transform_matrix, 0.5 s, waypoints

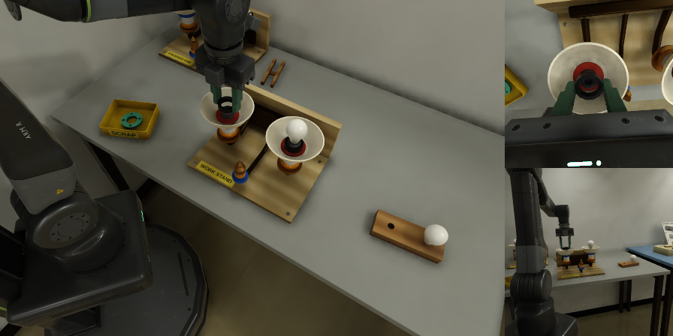R 439 111 182, 0 0 -100, 63 -78 0, 40. Camera 320 -379 661, 20 53 -83, 95 -32 2
matrix: 0.775 0.632 -0.002 0.439 0.632 -0.775 0.004 0.111 0.001 -0.004 -1.000 0.182; gripper: 0.040

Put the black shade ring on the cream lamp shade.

matrix: 0.775 0.631 0.000 0.439 0.631 -0.775 0.003 0.112 0.002 -0.003 -1.000 0.178; gripper: 0.034
